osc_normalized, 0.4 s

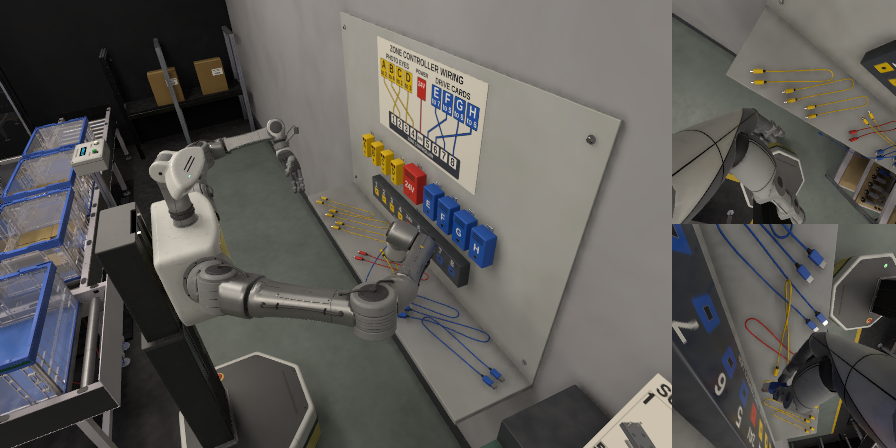R 694 -74 935, 58 76 -29, -40 -5 -92, 0, tips 17 41 133, 17 65 136, 7 49 67, -11 47 60. L 463 408 990, -23 -89 -38, -37 -28 89, 104, tips 9 10 133, 25 -112 135, 6 -113 135, -11 -113 131. Base. Camera 160 -1030 1856, 24 76 -60, 92 -37 -10

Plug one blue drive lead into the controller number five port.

[0.065, 0.000, 0.001, 0.008, -0.005, 0.001, 0.99, -0.018, -0.049, 0.042, -0.015, 0.041, 0.041, 0.000, 0.000, 0.000, 0.000, 0.000, 0.000, 0.001, 0.002, -0.001, 0.000, 0.000, 0.000, -1.00, 0.000, 0.000, 0.000, 0.000, 0.000, 0.000, 0.000, 0.000, 0.000, 0.000, 0.000, 0.000, 0.000, 0.000, 0.000]
